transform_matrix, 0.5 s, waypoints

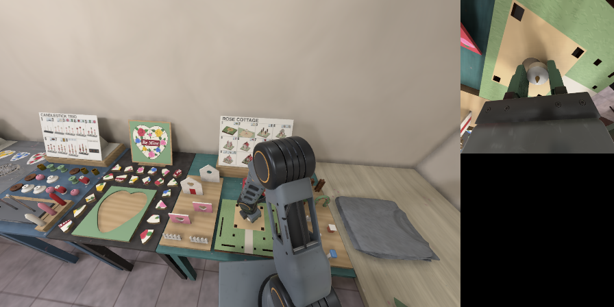R 385 47 42, 11 -18 -98, -86 -52 -1, 36. Base. Camera 24 163 766, 75 -3 -66, -4 -100 0
matrix: 0.504 -0.856 0.114 0.385 -0.838 -0.517 -0.177 0.047 0.210 -0.006 -0.978 0.042; gripper: 0.036
base: 0.000 0.000 0.000

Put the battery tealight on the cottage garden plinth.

matrix: 0.504 -0.856 0.116 0.399 -0.837 -0.517 -0.177 0.051 0.211 -0.008 -0.977 0.037; gripper: 0.027
